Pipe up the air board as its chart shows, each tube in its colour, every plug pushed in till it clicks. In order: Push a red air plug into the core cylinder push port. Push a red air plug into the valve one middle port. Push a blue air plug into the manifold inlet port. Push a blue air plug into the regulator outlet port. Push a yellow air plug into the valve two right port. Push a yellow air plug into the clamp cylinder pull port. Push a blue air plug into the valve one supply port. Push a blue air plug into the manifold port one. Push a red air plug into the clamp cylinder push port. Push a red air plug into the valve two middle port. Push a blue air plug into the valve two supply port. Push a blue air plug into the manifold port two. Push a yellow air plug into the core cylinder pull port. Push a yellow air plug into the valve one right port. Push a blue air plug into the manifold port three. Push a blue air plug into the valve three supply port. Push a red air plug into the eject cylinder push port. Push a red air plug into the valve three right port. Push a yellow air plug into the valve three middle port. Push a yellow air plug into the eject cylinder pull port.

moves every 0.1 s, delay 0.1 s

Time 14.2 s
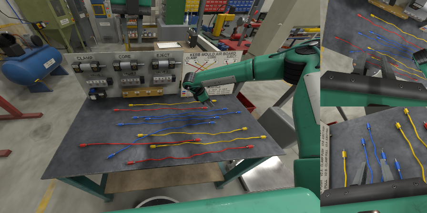C544 R578616379570571501501500400026e603532328 L473535365486599508592510538026e410494301 E494544

R499504504 L477541509506485507500
R500503504 L478541508506485507500
R500503504 L478540508506485507500
R499503504 L477540508506485507500
R498503505 L477541508507484507500
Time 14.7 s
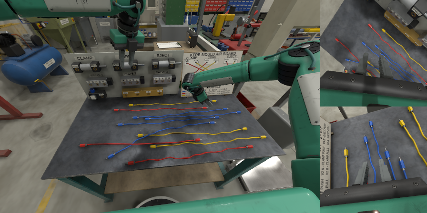C544 R578618382570571500501499400026e601534329 L461558371469594512575516564026e407499303 E494544

R498503505 L477541508507484507500
R499503504 L478541507506485507500
R500504504 L478541507506485507500
R500504504 L478541507506485507500
R499503504 L478540507506485507500
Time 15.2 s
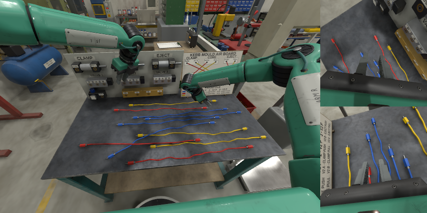C544 R577621385570571500501500400026e599536331 L449581375453587511550516585026e408507309 E494544

R499503505 L478540507506484507500
R499503505 L478541507507484507500
R499503504501499499500 L478541507507485507500e503535517
R499503504 L478540507506485507500e501539516
R499503504500500500500 L478541507506485506500
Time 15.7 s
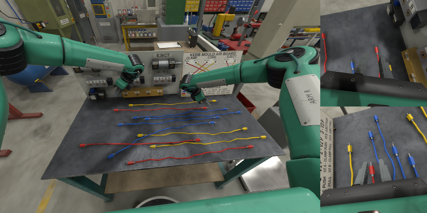C544 R577623388571570501502500400026e597538332 L436604380439579505521510597026e410523317 E494544

R499503504 L479539506506486507500e506538514
R499503504 L481536505506487506500e503540512
R499502503 L484529504505489505500e505533509
R499501501 L488521502503492504500
R500500500 L494510501502496502500
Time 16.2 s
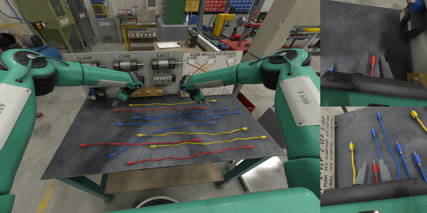C544 R577625390571571501502500400026e595539333 L427624383430571496495501600026e413539322 E494544

hold
L500499498
hold
R499500499 L500502500
R498508499500499500500 L500511502500502500500
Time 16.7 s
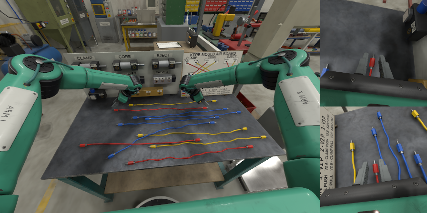C544 R577626390571571501502500400026e595540333 L425626383429571495493500600026e413540323 E494544

R497516499500498500500e498517503 L501521502500503500500e502522504
R498519499501498500500e501523503 L501523501e499528503
R500518499e499520503 L499520500e500524502
R500513499 L499513499
R500508499 L500508499
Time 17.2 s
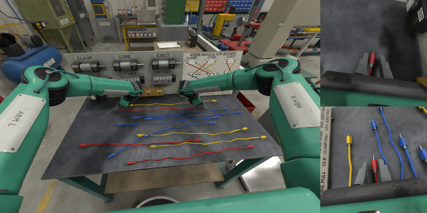C544 R576635390571571503504500400026e595548334 L426636384429571497496500600026e413550323 E494544

hold
hold
R499499499500500500474 L500500499500500500474
hold
hold
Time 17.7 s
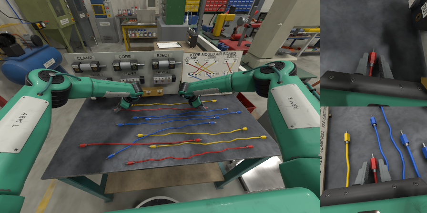C544 R576636390571571503504500400015e595548334 L426638384429570497496500600016e413551324 E494544

hold
R500497499 L499499499
R499485499 L499496499
R498471500500498500500 L499491499501501499500
R494457501500493500500 L499485499501503499500
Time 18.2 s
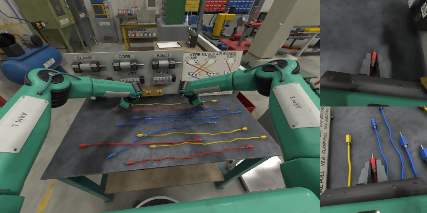C544 R575630390571571504505500400015e596545333 L426636384429571498497500600015e412549323 E494544

R490449502500487500500 L499483499500505500500
R483448503500485500500 L499482501500509500500
R477451504500485500500 L499482502500513500500
R471454505499484499500 L498483502500515500500
R467456505499484499500 L496484502500516500500
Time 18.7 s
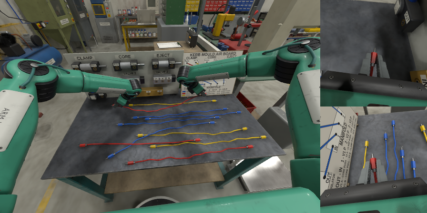C544 R565604393567571523533500406015e598529329 L425627385430571511516500599015e407541321 E494544

R462460504500485500500 L495484503500515500500e483490492
R458464504500485500500 L493484503500515500500e479495491
R454468504500484500500 L493485503500515500500e478496490
R452472504500484500500 L492486503501515500500e480492489
R451475504500484501500 L491486503501515500500
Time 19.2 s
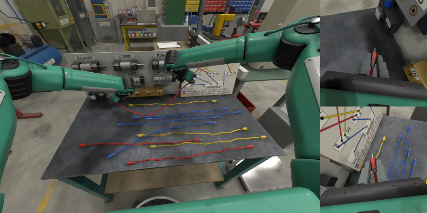C544 R542585396557571542559499420015e588518329 L422619388437571531544500590015e396535315 E494544

R449479503500484501500 L491486503500515500500
R448482502501484500500e470492503 L491487503500516500500
R446485502501484500500e468493503 L490488503500516500500e476499486
R445488502500484500500 L489488504500515500500e472506484
R445491501500484500500 L489489504500515500500e475505484
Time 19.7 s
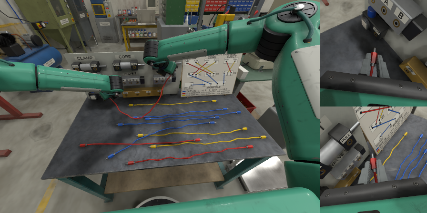C544 R512576398542571557581499441015e572514330 L417613390449571548569500573015e383532307 E494544

R445495500500484501500 L489489503501515500500e478499483
R445496500500484501500 L489489503501515500500
R445497500500484501500 L489491503500515500500
R445499499500484500500 L489491503500515500500
R445500499500484500500 L489491503500516500500
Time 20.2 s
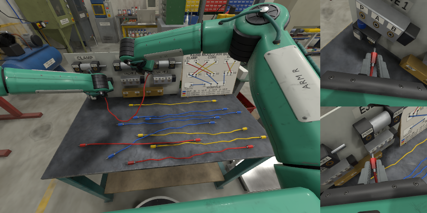C544 R481574398523571566595499468015e555516331 L410608392465571561587500550015e371531296 E494544

R445500499500484501500 L489490503500516500500e479507481
R445499499501484501500 L489490502501515500500e479512481
R445500499501484501500 L489491502501515500500e482510482
R447499498500484501500 L490492502500515500500
R451498498500485501500 L491492502500513500500
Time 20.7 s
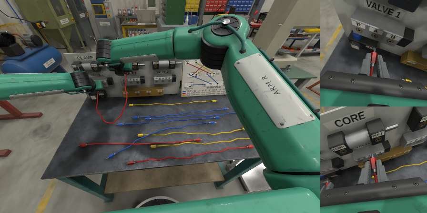C544 R450574398502571570600499497015e537521330 L404604394485571569598500522015e361534285 E494544

R461498499500489501500 L492494502500511500500
R471498499501492501500 L494495501500508500500
R486498499 L498497500500504500500
R497498499500499500500 L501498499
hold
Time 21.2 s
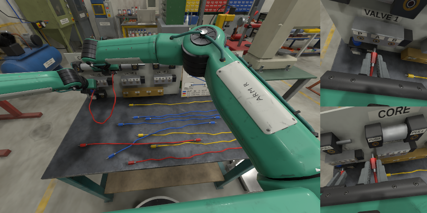C544 R437574398493571570599500510015e528525328 L401602395494571570599499510015e358534281 E494544

hold
hold
hold
R503499499 L502498498
R504499499
hold
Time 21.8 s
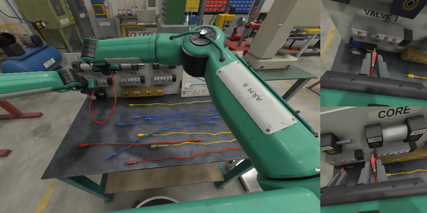C544 R437574398493571570599500510015e529525328 L402602395493571570599499510015e358534281 E494544

R502499499
hold
hold
R505498506 L500499506
R508498512 L499499511
R507498512 L500500509
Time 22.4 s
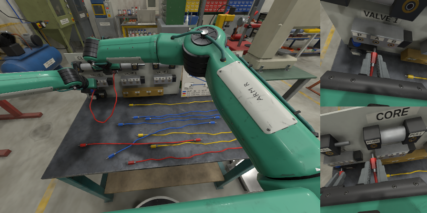C544 R439574401493571570600499510015e529525329 L401602398493571570599499510015e359534283 E494544

R503498508
R500498505 L500498502
R500498504 L500498504
R501499505 L501499506
R501499507 L501498507
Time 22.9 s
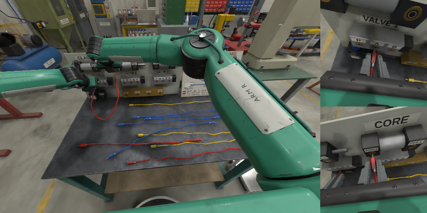C544 R439574405493571570599499510015e528527329 L401603400493571570599499510015e360534285 E494544

R500499508 L501498509
R500499510 L500499510
R500499511 L500499511
R500499512 L500499512
R500499512 L499499511
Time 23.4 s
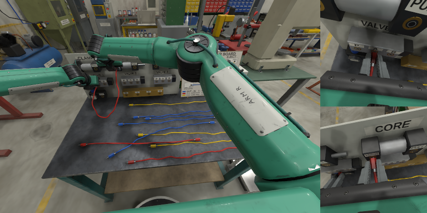C543 R438574409494572569600499510015e525530330 L400603405493572569599499510015e362534289 E494544

R500499507 L500499506
R501499502 L500499501
R502499498 L501499497
R502499497 L501499496
hold
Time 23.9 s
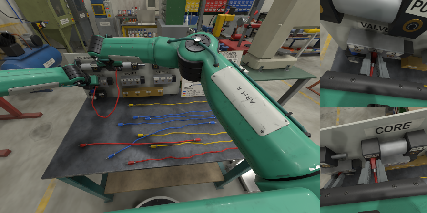C544 R439574408493571570599499510015e527528329 L401603404493571570599499510015e362534287 E494544

hold
R502499498500500500511 L501499497500500500511
Le502498502
hold
L502497499
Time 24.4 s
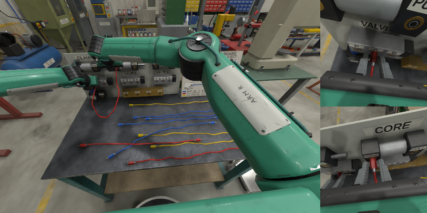C544 R439574407493571570599499510026e527528329 L400603403493571570599499510026e361534287 E494544

R501497496 L501498498
R502492485500501500500 L502494491
R506485471500503500500 L503490481
R516482460500507500500 L502486474500496500500
R527484458500511500500 L503485470500491500500
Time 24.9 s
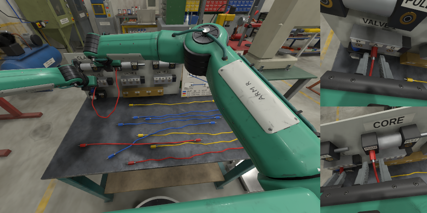C544 R442569396497571570600499505026e532521328 L401599396492571570599499513026e359532282 E494544

R539492463500512500500 L506485470500488501500
R548499471500513500500 L508488471500486501500
R554505479500514500500 L511489472500486500500e503490500
R555508484499513500500 L513490471500486500500
R556511488499513500500 L515491471499486500500
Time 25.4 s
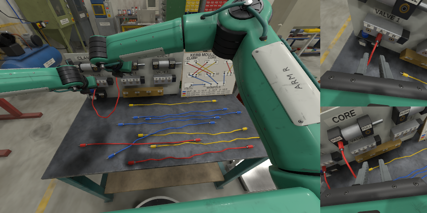C544 R466569382513571570598500482026e549511328 L405593380475571566593499537026e358528279 E494544

R556514492499514500500 L517492472499486500500
R556516496500514499500 L519494474500486500500
R555517499500513499500 L521495475500486500500
R555518501500513500500e529504501 L523497475499486500500
R555519501499513500500 L525499476499486500500e524489523
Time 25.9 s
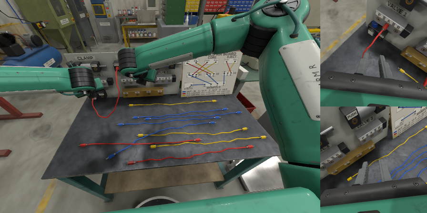C544 R496578381530571564591500458026e567512329 L415590366458571557580499560026e364523286 E494544

R554519502499513500500 L526501478500486500500
R553519503500513500500 L527502480500486501500
R553519503500513499500 L527504482499486500500
R553519502500513499500 L528505485499486500500
R552519502500513500500 L529508486499486500500
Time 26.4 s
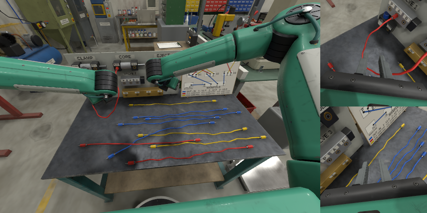C544 R525590383545571555578500437026e584516329 L429592356445571543562500579026e379520299 E494544

R552519502500513500500 L529510488500486500500
R552519503500513500500 L528512491500486500500e538502525
R552519503500513500500 L528514495500487500500e543495522
R551518502500513500500 L527516499500487500500e541502521
R551518502500513500500 L524518502500486500500e535510520
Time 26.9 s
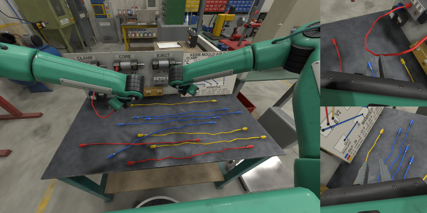C544 R553600385556571542560500420026e599523327 L445599353435571528539500592026e400520312 E494544

R550519503500513500500 L521521505499486500500e538508518
R550519503500513499500 L519522508500487500500e537507515
R550519502501512499500e523520494 L517522511500487499500
R550518502501512500500e527525492 L515522513500487499500
R549519502500513500500 L513523514500487500500
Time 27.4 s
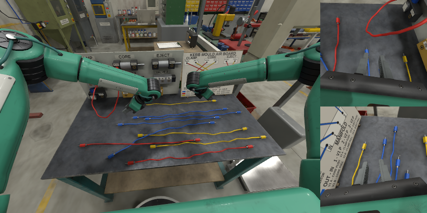C544 R582612387565571528539500408026e614533322 L455611358430571509513500599026e418528321 E494544

R549519503500513500500 L511523515500486500500
R547517503500512500500e517521493 L508521516500487500500
R544516502500511499500e517526493 L506520515501488499500
R536513500501509499500e511518495 L505516513501491499500
R526509500501507500500e506510497 L503511509500493500500
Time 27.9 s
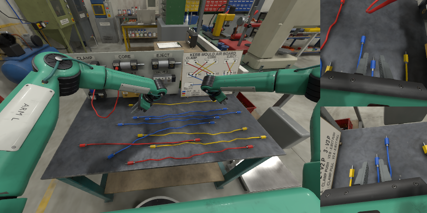C544 R606622388570571512518500402026e623543318 L460623367430571492490500599026e428541325 E494544

R513503500 L501505504
hold
hold
L498499499
hold
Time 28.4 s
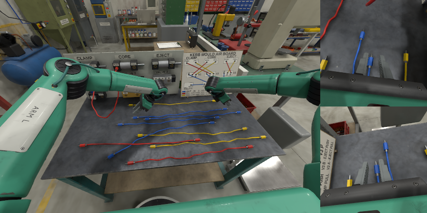C544 R610623389570571511515500401026e625544317 L460625368430571490487500599026e430543326 E494544

hold
R498498499 L499499499
R497498499 L498499499
hold
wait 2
R498512497500501500500 L499513498
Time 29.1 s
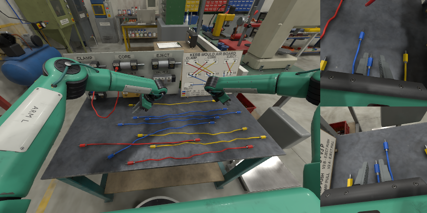C544 R610623389570571511515500401026e624544317 L460625368430571490487500599026e430543326 E494544

R498525496500502499500 L500526497
R499526497 L500527498
R499519498 L500520499
R499512498 L500513498
R499507498 L499508498
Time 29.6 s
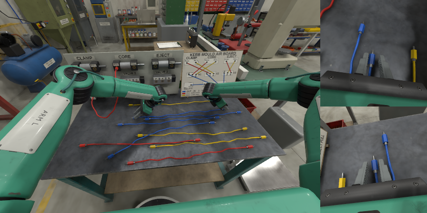C544 R609634388571570509513500401026e622550320 L460636368430570490487501599026e432551327 E494544

R499504498 L499503499
hold
hold
R499499499500500500474 L499500499501500499474
hold
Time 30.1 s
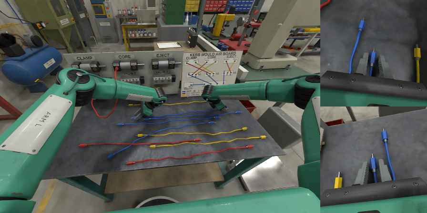C544 R609636388571570509513500401016e622551320 L460638368430571491487500599018e432552327 E494544

hold
hold
R500496499 L499497499
R499484500500498500500 L499485499500501500500
R497470501500496500500 L499470499501503500500
R488459502500492500500 L498456499502507499500
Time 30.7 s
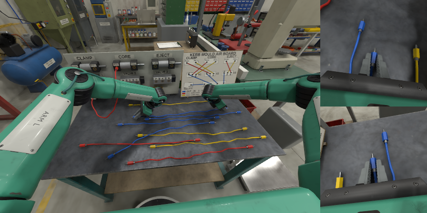C544 R609632388570570511515500401015e623547318 L460634368430571492488500599015e430547326 E494544

R478454503500488500500 L497448499503512498500
R465458505500487500500e492477502 L496445500503514497500
R456466506500487500500 L495445500503515497500
R450475507500486500500 L492446501503515498500
R447482506500486500500 L489446501503514498500
